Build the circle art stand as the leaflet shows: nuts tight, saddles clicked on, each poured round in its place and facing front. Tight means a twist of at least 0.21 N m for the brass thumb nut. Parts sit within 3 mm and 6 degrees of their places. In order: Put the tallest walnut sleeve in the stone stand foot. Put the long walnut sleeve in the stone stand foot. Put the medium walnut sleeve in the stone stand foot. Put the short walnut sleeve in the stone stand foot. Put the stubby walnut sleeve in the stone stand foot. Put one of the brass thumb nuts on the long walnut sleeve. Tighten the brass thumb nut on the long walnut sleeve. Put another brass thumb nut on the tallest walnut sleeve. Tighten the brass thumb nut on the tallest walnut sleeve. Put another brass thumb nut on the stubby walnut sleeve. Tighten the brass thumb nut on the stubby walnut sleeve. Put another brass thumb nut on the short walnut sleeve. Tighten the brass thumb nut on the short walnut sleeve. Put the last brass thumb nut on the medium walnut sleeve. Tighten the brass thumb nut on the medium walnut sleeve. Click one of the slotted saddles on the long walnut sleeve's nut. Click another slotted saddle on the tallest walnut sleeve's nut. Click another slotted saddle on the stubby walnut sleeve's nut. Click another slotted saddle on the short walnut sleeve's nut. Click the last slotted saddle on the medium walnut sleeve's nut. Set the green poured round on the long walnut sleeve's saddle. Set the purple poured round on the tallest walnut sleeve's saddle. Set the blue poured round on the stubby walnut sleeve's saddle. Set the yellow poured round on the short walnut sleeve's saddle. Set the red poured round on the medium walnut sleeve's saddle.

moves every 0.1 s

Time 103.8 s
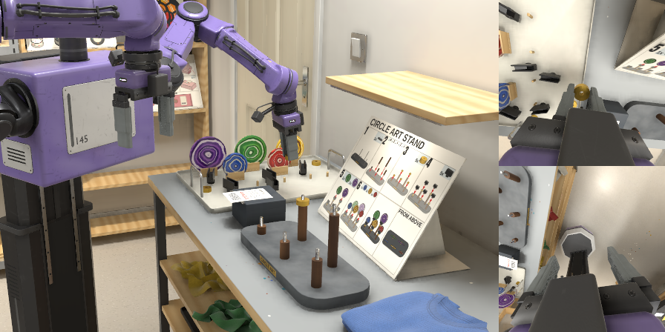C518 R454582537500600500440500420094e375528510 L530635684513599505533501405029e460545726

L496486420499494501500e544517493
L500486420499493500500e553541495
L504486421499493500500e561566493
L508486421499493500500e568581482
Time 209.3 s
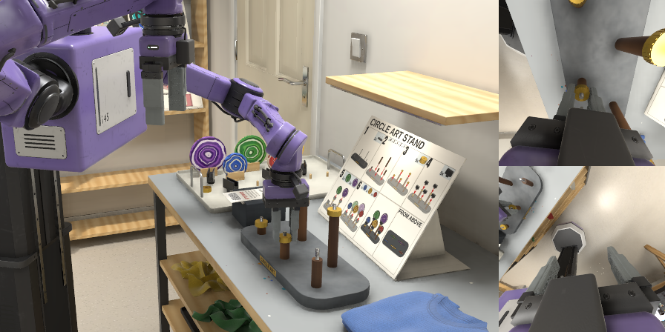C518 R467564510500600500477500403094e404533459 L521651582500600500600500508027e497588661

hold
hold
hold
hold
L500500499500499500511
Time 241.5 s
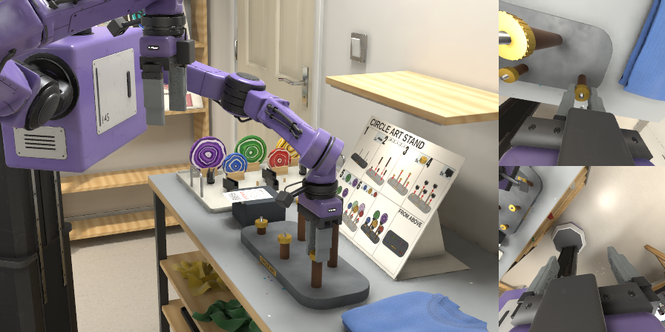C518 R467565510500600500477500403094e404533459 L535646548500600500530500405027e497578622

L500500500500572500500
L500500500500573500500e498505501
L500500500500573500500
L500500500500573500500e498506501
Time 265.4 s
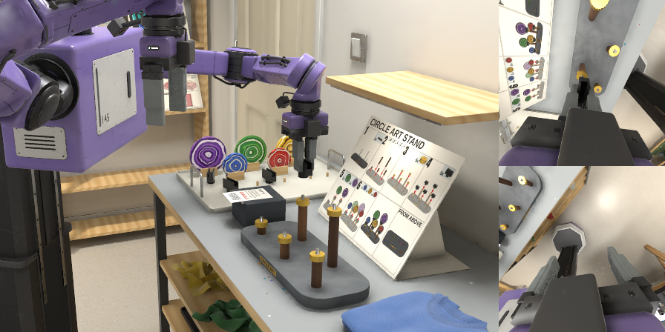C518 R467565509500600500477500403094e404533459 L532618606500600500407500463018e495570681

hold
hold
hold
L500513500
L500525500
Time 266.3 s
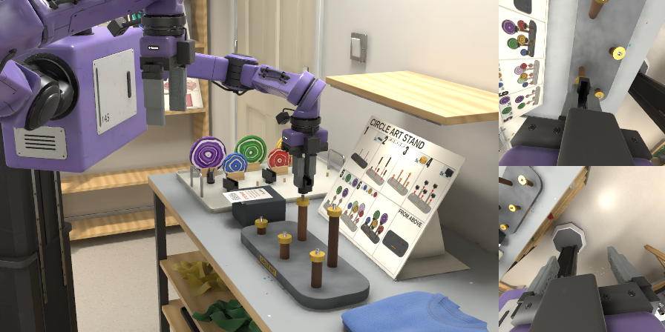C518 R467565510500600500477500403094e404533459 L532628606500600500407500463018e494575680

L500509500
hold
hold
hold
L500505500
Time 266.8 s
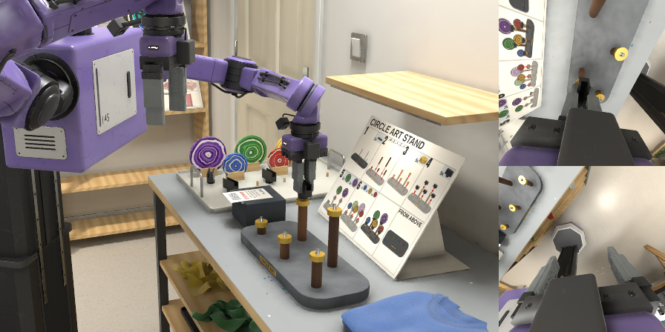C518 R467565510500600500477500403094e404533459 L532631606500600500407500463018e494576680

L500509500
L500513500
L500513500
L500514500
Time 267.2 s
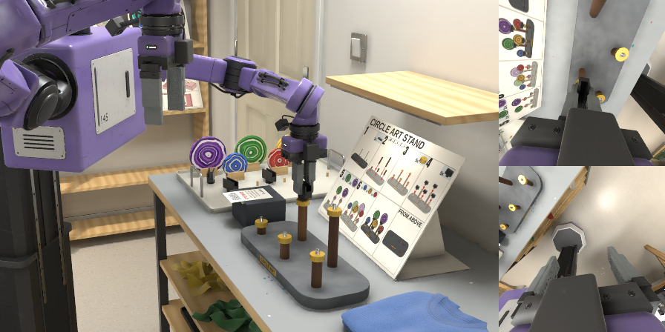C518 R467564510500600500477500403094e404533459 L532632606501600500407501463018e494576680

hold
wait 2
L500505500
L500499500
L500497500
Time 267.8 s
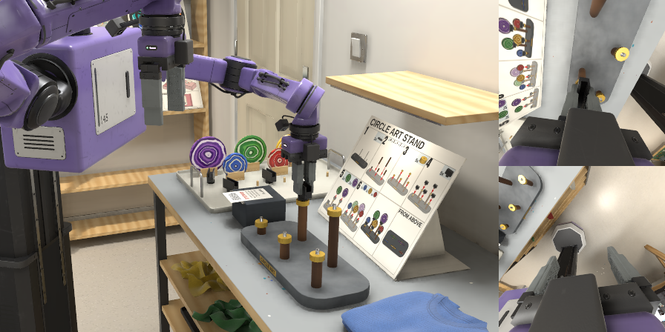C518 R467565510500600500477500403094e404533459 L532632606500600500407500463018e494576680

hold
hold
hold
hold
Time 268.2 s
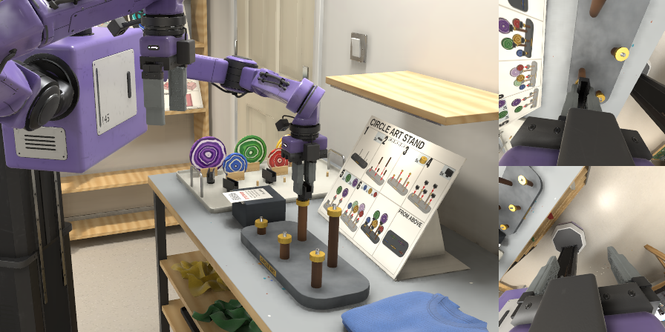C518 R467564510500600500477500403094e404533459 L532632606500600500407500463018e494576681

hold
L500497499500500500514
hold
hold
hold
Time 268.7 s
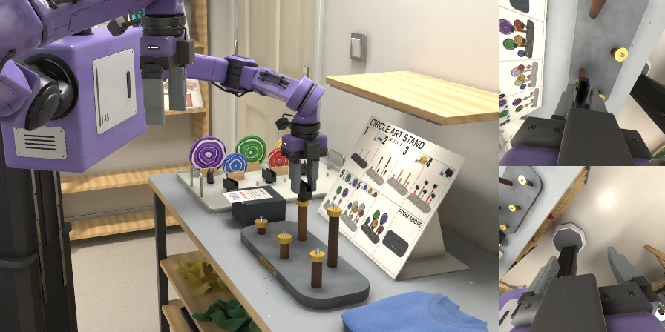C518 R467564510500600500477500403094e404533459 L532631606500600500407500463032e494575680

hold
hold
L500488501e500498501
L498475504500498500508e500493503
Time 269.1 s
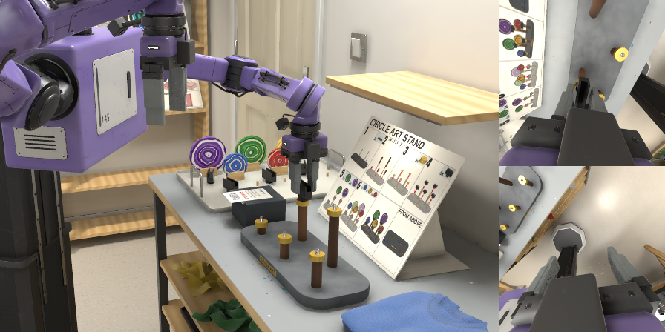C518 R467565510500600500477500403094e404533459 L532631606500600500407500463032e494575680

L491469521500489500500
L481474540500479500517
L473487558500470501500
L468498568500465501508
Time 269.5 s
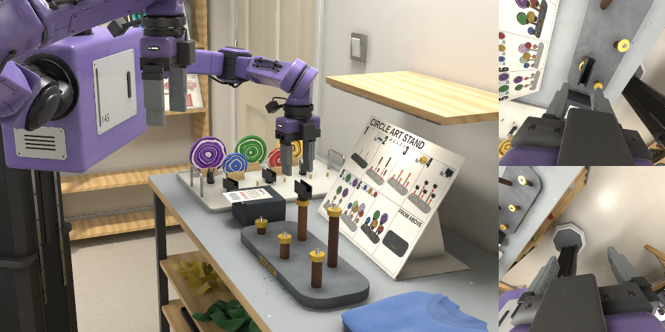C518 R467565509500600500477500403094e404533459 L528622616501600500416501446049e489570691

L466506572500462501500
L466510572500461501506
L466511571500461501500
L466511571500462501504
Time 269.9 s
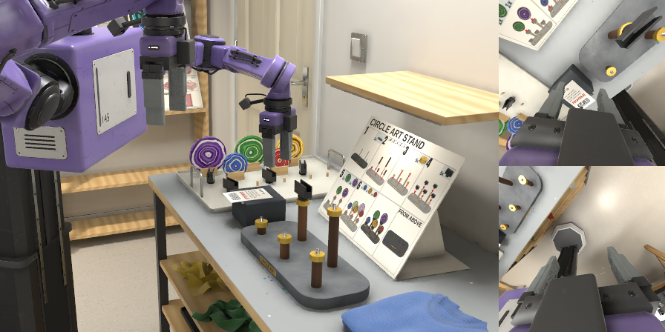C518 R467565510500600500477500403094e404533459 L517624639501600499446500416063e469564709

L466511572501462501500
L466511572500462501500e425475524
L466511572500462501500e426472516
L466511572500462501503
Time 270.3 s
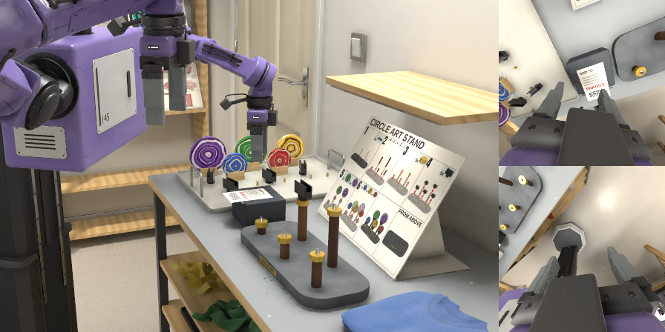C518 R467564510500600500477500403094e404533459 L506628663501600499488499401067e445556718

L466511572501462501500
L467511571501462501500
L468517569501463500500
L469525566500465500500
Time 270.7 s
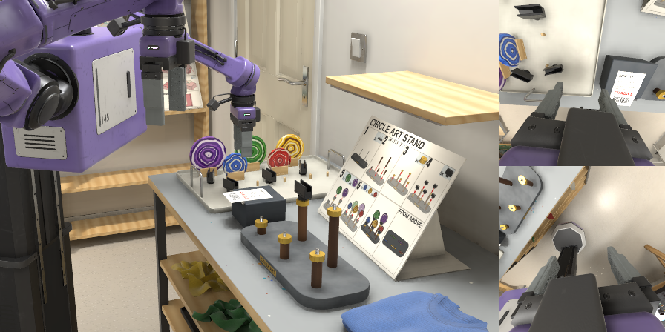C518 R467565510500600500477500403094e404533459 L497631684500600500526500403070e423548718

L474538556500471500500
L480548543500477500500
L487549527501486500500
L493542514501493500500
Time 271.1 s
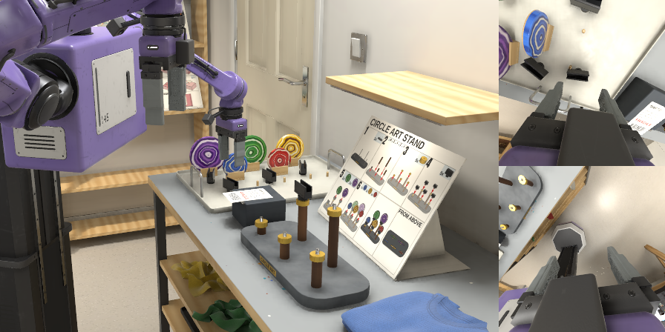C518 R467564510500600500477500403094e404533459 L488646703500600499558499418070e418547717

L497526505
L499513501
L500503499500500500500
hold
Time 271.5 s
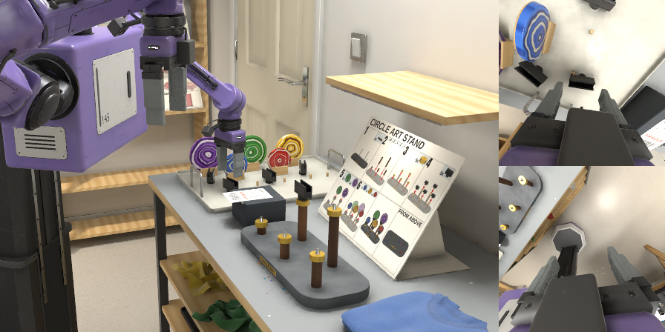C518 R467564510500600500477500403094e404533459 L487653704500600500559500419070e420549718

hold
hold
hold
L501512501
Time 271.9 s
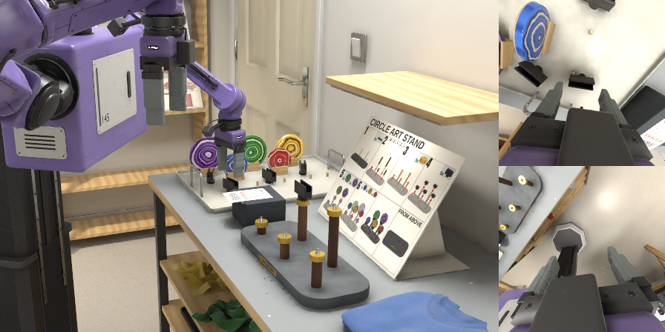C518 R467565510500600500477500403094e404533459 L487652704500600500559500419070e420549718

L501523501
L501531501
L501530501
L500520501
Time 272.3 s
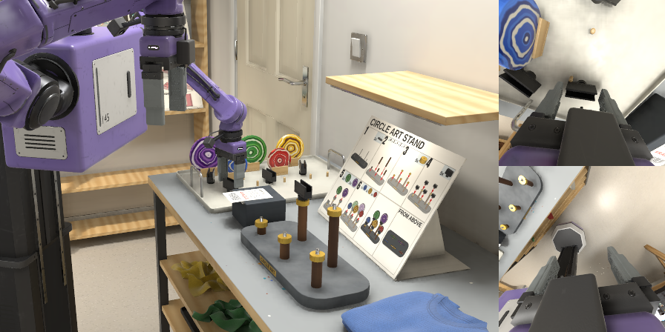C518 R467564510500600500477500403094e404533459 L488662705500600500559500419070e425551719

hold
hold
L499500499500500500460
L500500500500500500460
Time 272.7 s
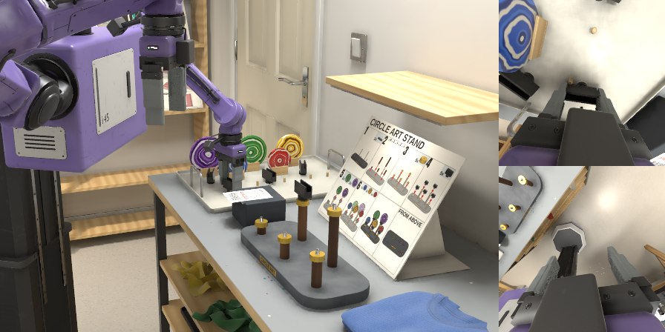C518 R467564510500600500477500403094e404533459 L487663705500600500559500419055e427552719

L500501500500500500460
L500500500500500500490
L500500500500500500490
L500500500500500500490
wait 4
L501487499
L502472495
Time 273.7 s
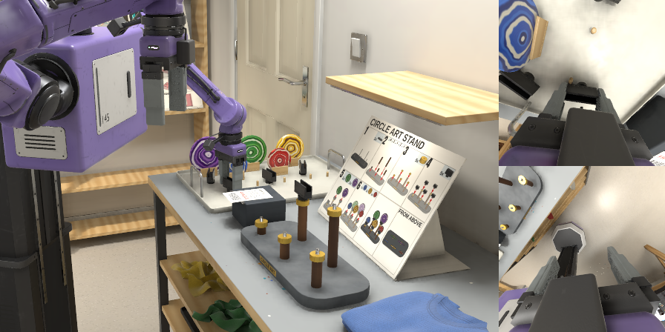C518 R467565510500600500477500403094e404533459 L488662705500600500559500419055e427552719

L508455482500501500500
L514446468500502500500
L521448451500503500500
L526455440500503501500
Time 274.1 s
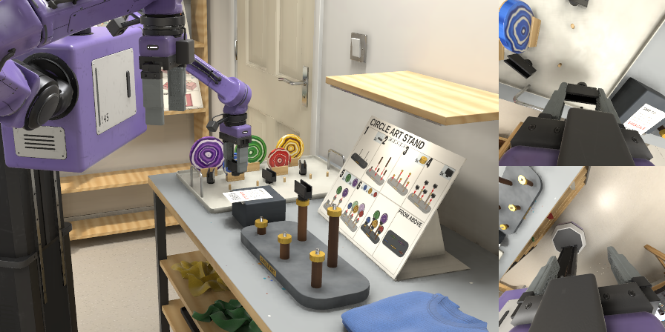C518 R467564510500600500477500403094e404533459 L492645694501600500558500418055e422549718

L530465432500504501500
L532471428500504501500
L533474426500504500500
L533475426500504500500
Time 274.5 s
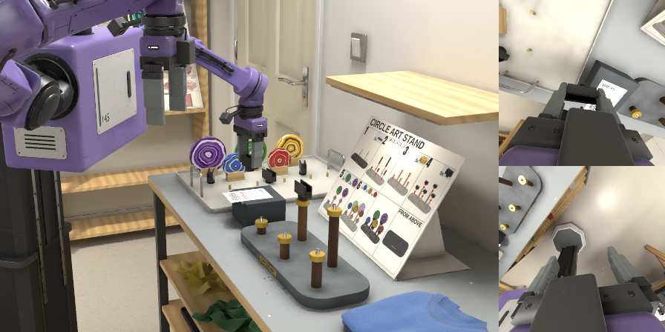C518 R467564510500600500477500403094e404533459 L503635670500600501554501416055e437554719

L532475425499504500500
L532475426499504500500
L532475426499504499500
L532475426500504499500
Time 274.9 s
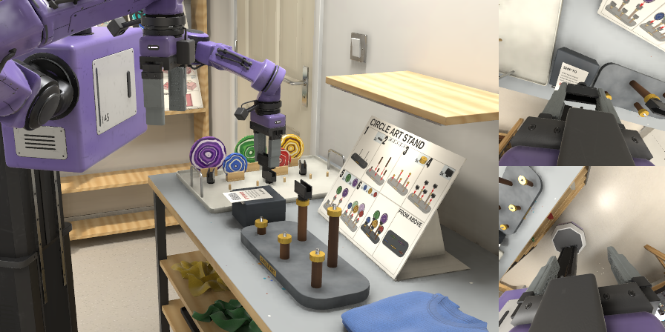C518 R467564510500600500477500403094e404533459 L514627646500600500550500413055e461562714

L532475426500504499500e569515457
L532475426500504500500e566513449
L532475426499504500500
L532476426499505500500
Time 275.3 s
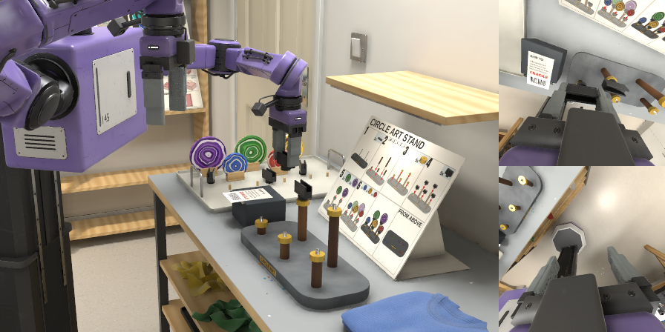C518 R467564510500600500477500403094e404533459 L524618621499600500546501411055e483566698

L532476426499504499500e549495434
L532476426500504499500e542492432
L532476426500504499500e535490429
L532477426500504499500e528490425
